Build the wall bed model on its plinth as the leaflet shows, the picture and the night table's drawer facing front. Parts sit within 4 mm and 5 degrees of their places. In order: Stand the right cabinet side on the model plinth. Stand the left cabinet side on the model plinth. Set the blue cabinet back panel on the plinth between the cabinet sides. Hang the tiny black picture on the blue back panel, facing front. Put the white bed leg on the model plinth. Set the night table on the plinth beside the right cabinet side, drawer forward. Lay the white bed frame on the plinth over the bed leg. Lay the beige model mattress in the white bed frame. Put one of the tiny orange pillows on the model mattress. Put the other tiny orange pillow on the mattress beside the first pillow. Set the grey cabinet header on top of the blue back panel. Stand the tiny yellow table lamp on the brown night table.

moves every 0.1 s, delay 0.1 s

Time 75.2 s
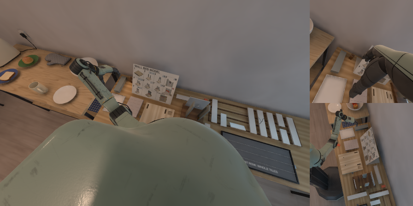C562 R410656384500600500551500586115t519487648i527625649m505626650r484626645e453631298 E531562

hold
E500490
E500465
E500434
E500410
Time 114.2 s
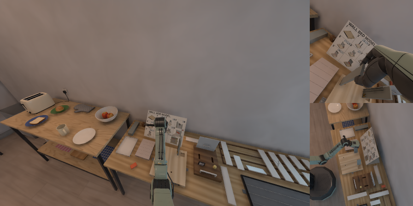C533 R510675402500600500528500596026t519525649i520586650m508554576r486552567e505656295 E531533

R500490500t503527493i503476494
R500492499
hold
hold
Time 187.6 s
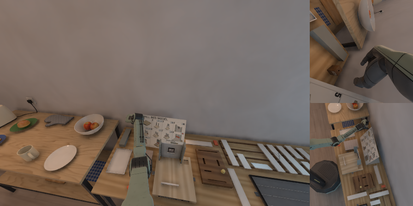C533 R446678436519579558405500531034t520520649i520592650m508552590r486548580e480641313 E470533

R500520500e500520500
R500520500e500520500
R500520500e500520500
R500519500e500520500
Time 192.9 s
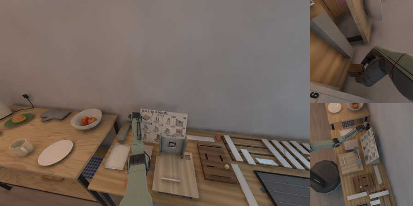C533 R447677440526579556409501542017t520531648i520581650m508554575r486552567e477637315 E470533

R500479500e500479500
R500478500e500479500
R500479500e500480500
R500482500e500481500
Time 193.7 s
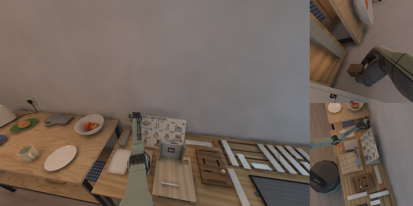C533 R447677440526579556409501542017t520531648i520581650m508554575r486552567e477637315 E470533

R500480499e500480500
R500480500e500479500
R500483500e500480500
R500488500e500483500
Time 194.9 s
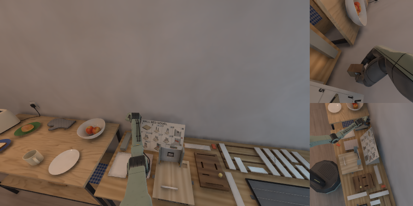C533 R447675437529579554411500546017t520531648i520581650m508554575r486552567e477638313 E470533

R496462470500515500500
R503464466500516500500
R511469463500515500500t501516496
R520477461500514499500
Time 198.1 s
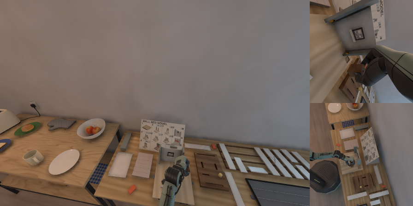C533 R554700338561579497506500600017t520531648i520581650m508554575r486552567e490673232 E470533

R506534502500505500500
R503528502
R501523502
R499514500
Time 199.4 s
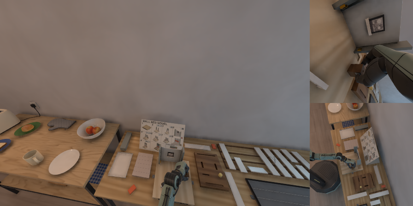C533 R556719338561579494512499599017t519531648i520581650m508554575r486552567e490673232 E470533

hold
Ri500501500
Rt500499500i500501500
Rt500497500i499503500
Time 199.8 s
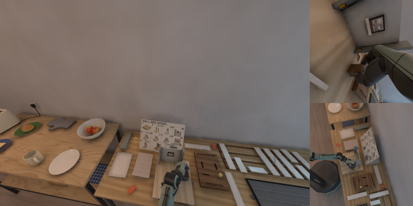C533 R556720338561579493513499599020t519529648i520583650m508554575r486552567e490673232 E470533

Rt500492500i499508500m500499504r500498503
Rt500491500i499509500m500499507r500497507
Rm500501508r500497508
Rt500497501i500503500m500500507r500498508
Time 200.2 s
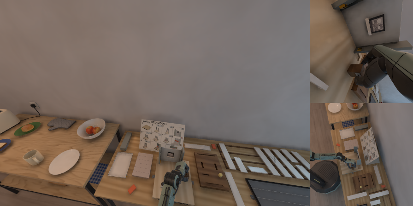C533 R556719338561579493513499599029t519523648i519590650m508553579r487550570e490673232 E470533

Rm500500507
R500498500m500499505r500500503
R500488500m500499503r500500502
R500477499m500500502
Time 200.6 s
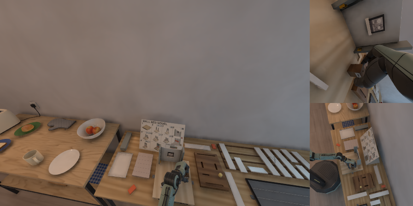C533 R556719338561579493513499599034t519520649i519593650m508553588r487548578e490673232 E470533

R500473496501500504500
R501474492501500508500
R502478490501500512500
R503483490502500515500
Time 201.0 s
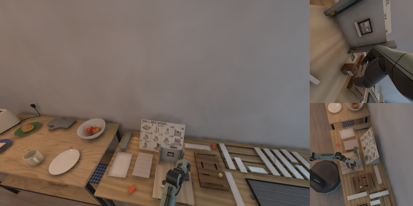C533 R556709337556583494513499599034t519520649i519593650m508553590r487548580e490673232 E470533

R504490494502500517500
R506495498502501517500
R507499501501501516500
R507502503501500516500
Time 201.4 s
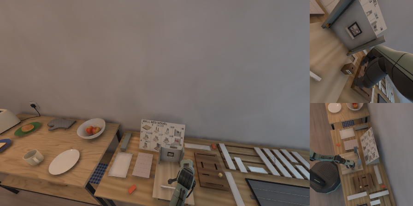C533 R557704334534594497513498599034t519520649i519593650m508553590r487548580e491674237 E470533

R508504503502500517500
R508505503502500517500
R508505504502500517500
R508505505502501516500
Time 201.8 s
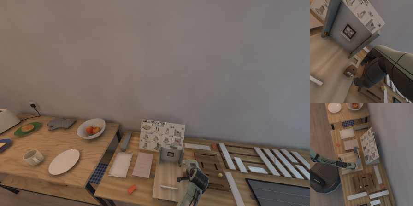C533 R559706335509600499513499599034t519520649i519593650m508553590r487548580e498673245 E470533

R508505504502501515500
R506505503502500513500
R505504502501500510500
R503503502501500507500
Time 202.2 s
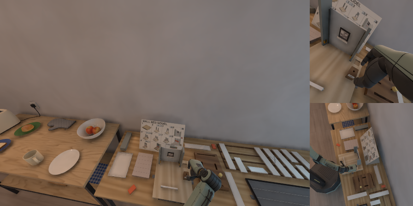C533 R561708337486599502514499599034t519520649i519593650m508553590r487548580e506672250 E470533

hold
R501500500500500501500
hold
R500500500
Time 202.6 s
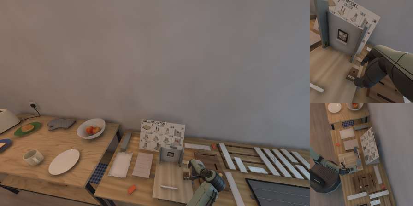C533 R562709338480598503514500599034t519520649i519593650m508553590r487548580e509671252 E470533

R499502500
R496507500
R494513500
R493517500
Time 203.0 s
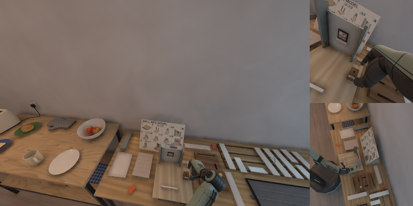C533 R561710338480598503514500599034t519520649i519593650m508553590r487548580e509671251 E470533

R493517501
R493514501
R494512500
R497507500
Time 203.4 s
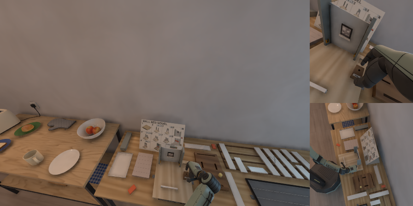C533 R558717338480598503514500599034t519520649i519593650m508553590r487548580e506672250 E470533

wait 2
Rt500502500i500498500
Rt500506500i500494500
Rt500509500i500491500
Rt500511500i501490500
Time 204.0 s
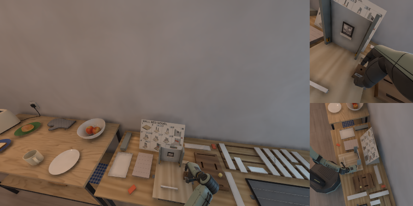C533 R558719338480598503514500599031t519522649i519591650m508553590r487548580e505672249 E470533

Rt500503500i500496500
Rt501505499i501494499m500500499r500500499
Rt501511497i502488497m500499496r500500497
Rt502519495i503481495r500500496
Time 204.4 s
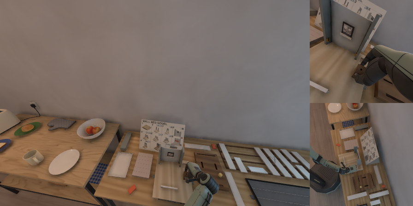C533 R558719338480598503514500599019t519529649i520583650m508553590r487548579e505672249 E470533

Rm500500496
Ri502482495m500500496r500500497
R500499500m500500496r500500497
R500494500m500500496r500500497
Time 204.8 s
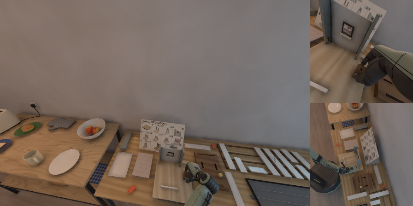C533 R558719338480598503514500599016t520532648i520581649m508552584r487548575e505672249 E470533

R500487500m500500496r500501497
R500483500m500500496r500501497
R500483500
R500489500m500501497r500501497
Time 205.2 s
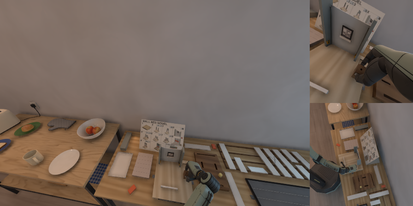C533 R558715338480598503514500599016t520532648i520581649m509552580r487549572e506672250 E470533

hold
hold
Rm500501499r500502499
R500500502499500500500
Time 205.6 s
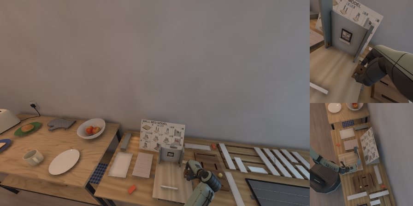C533 R558711338480598503514500599017t520532648i520581649m509553576r486550568e506672250 E470533

R505500511
R510501522499500500500
R512501532497500500500
R510502538496500500500
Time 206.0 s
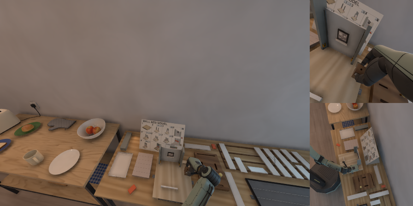C533 R560712343480598502514501599017t520532648i520581649m508554576r486552568e510671254 E470533

R505503536496500500500
R500505530497500500500
R498509519498500499500
R499511508
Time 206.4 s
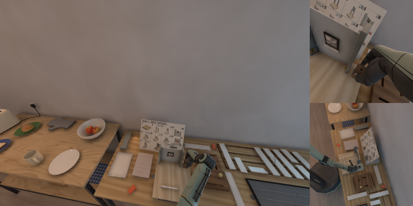C533 R562714359479598495513508599017t520532648i520581649m508554576r486552568e518666266 E470533

R500508501
hold
hold
hold
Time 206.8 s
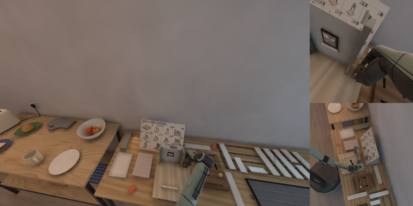C533 R562717360480598495513508599017t520532648i520581649m508554576r486552568e518665268 E470533

hold
R500502500
R500504500
R500505500
R500505501
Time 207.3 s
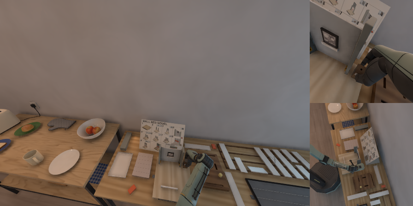C533 R562718360480598495513508599017t520532648i520581649m508554576r486552568e518665268 E470533

R500503501
R500501502
R500501502
R500501501501500500500
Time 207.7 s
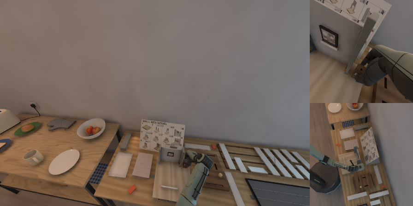C533 R562719361480598495513508599017t520532648i520581649m508554576r486552568e518665268 E470533

R500501498503500500500
R500502497505501499500
R500503497505501499500
R500504497504500499500
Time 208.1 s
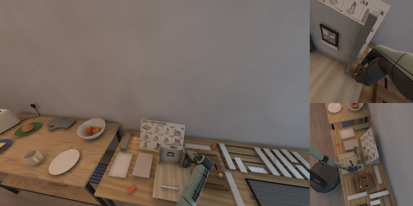C533 R562720361480598498514505599017t520532648i520581649m508554576r486552568e517666266 E470533

R499506497
R499504499502500500500
hold
hold
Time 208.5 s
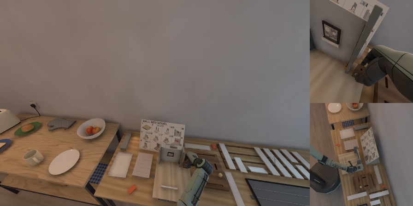C533 R562722360481598503514499599017t520531648i520581649m508554576r486552568e516667264 E470533

hold
Rt500513497i502487497
R500500500t500504499i501495499
Rt500499500i500501500
hold
Rt500499500i500501500
hold
Rt500497500i499503500
Rt500492500i499507500m500499504r500499503
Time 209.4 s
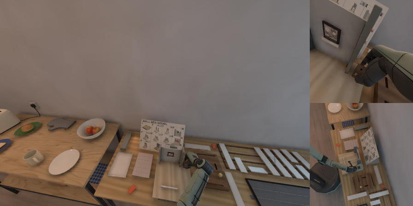C533 R562722360481598504514499599021t520529648i520583650m508554576r486552568e516667264 E470533

Rt500492500i499508500m500499507r500499506
Rt500495500i500505500m500500507r500499506
Rm499500507r500499506
Rm499500506r500498505
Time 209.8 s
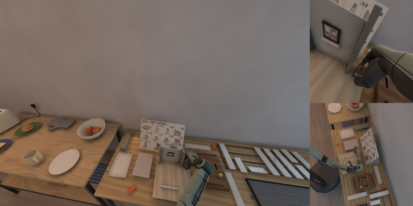C533 R562722360481598504514499599031t519522648i519591650m508553583r487551574e516667264 E470533

R500498500m500499506r500498505
R500491500m500500503
R501483500m500500502
R504480499
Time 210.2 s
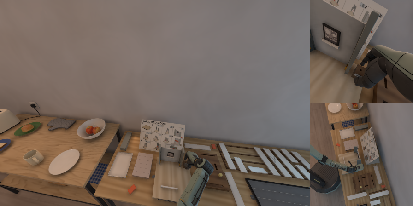C533 R562719360481598504514499599031t519522648i520591650m508553589r487548579e516667264 E470533

R506481499
R504488500
R502496500
hold
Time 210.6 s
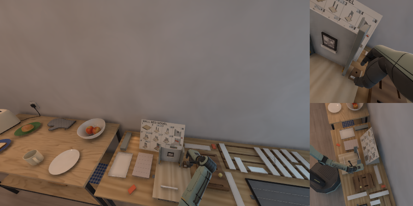C533 R564713360481598504514499599031t519522648i520591650m508553589r487548579e517667264 E470533

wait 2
Rt500492502i500510500m500501506r500500502
Rt498471500i501530496m498516528r499501515
Rt499452491i501549485m497556545r497529546
Rt498449481i507551478m497586534r495582550
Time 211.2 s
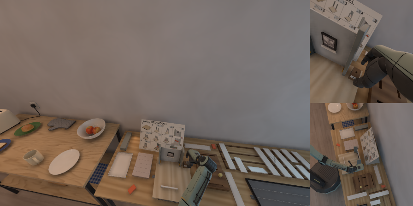C533 R564713359481598504514499599048t519512650i520603649m508555599r486548584e517667264 E470533

Rt499463480m499586508r497602525
Rt500481485i506517488r501572500
Rt502492491r502535487
Rt502497495i501502498m501506496r501512493
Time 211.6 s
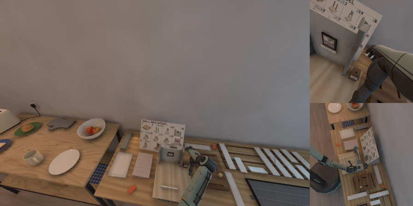C533 R564713359481598504514499599115t517459630i526653628m505650630r483644629e517667264 E470533

Rm500502499
R499498501t500502501i500499502m500499502r500500501
R497485507500495500500t500506504i500495505m500495505r500496504
R495471513500489499500m500495505r500496505
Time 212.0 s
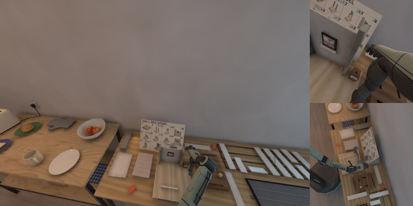C533 R564713359481598504514499599115t519456626i527655626m505656627r484655623e517667264 E470533

R493460518501485499500t500501501i500499500m500499500r500496504
R491455522501483499500t500503502i500498501m500499500
R490452523501483499500t500500501i500500501m500499502
R487452523501482499500t500501501i500501500m500500501
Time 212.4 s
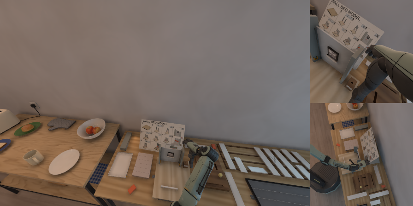C533 R561696367483598501493498600115t519461629i527651629m505652630r484650628e523662274 E470533

R480457523500482499500t500506504i500497502m500498501
R473461524500482499500t500501501i500498502m500499501
R466469523501483500500
R459476523501484500500
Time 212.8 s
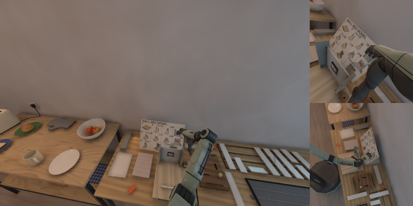C533 R552677377485599497466498594115t519465632i527649632m505650632r484650629e528653287 E470533

R454484521501485499500
R451489520501487499500
R450495518501488500500
R449499516501489500500
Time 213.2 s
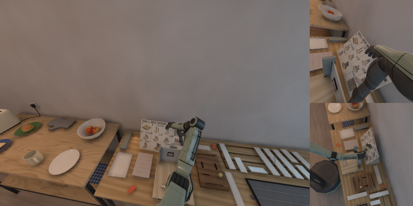C533 R533669387488599495445498583115t519463631i527649632m505650633r484650629e524648297 E470533

R449501515501490500500
R449502515501491500500
R449504514500490500500
R448507512500490500500
